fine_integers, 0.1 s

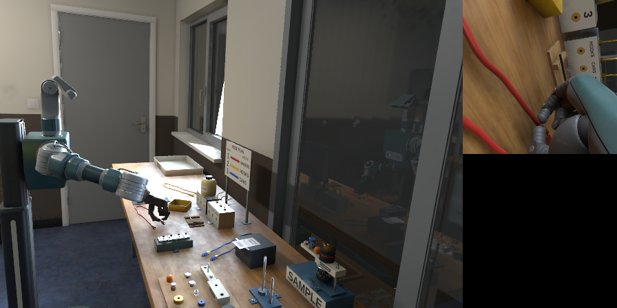R 491 -133 15, 9 -55 -83, 99 17 -1, 0, tips 18 37 107, 19 55 108, 6 44 67, -10 40 60, -21 40 55. Base. Camera 192 -1567 653, 39 90 -20, 92 -39 5
49135,-13283,1452,16972,20217,-5283,0,1751,3667,10700,1868,5540,10834,628,4383,6742,-976,3974,6020,-2081,3953,5452,0,0,0

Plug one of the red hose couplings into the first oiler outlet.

49209,-13272,1497,16937,20239,-5274,16,1841,4061,10514,1955,5122,10654,624,4381,6617,-986,4067,5865,-2074,4030,5348,4,9,2
